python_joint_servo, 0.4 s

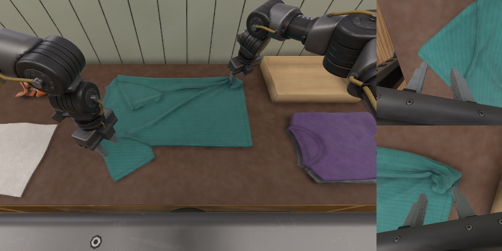R joints 90 17 -104 58 -66 -4 -73, 714 -215 90, 29 0 -96, 40 -91 13, 46. L joints 105 36 -116 137 -71 1 77, 361 248 121, -9 2 -100, 93 -35 -9, 42. Torso joints 733. Base. Head 0 57. Camera 120 0 615, 54 0 -84, 0 -100 0
right.servo_j([1.567, 0.296, -1.815, 1.010, -1.144, -0.073, -1.273])
right.gripper.move(0.046)
left.servo_j([1.831, 0.635, -2.017, 2.385, -1.232, 0.026, 1.339])
left.gripper.move(0.042)
torso.move(0.733)
base.move(0.000, 0.000, 0.000)
head.move(-0.002, 1.000)

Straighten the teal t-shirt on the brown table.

right.servo_j([1.515, 0.296, -1.748, 0.960, -1.149, -0.115, -1.045])
right.gripper.move(0.049)
left.servo_j([1.791, 0.620, -2.027, 2.459, -1.225, -0.005, 1.528])
left.gripper.move(0.045)
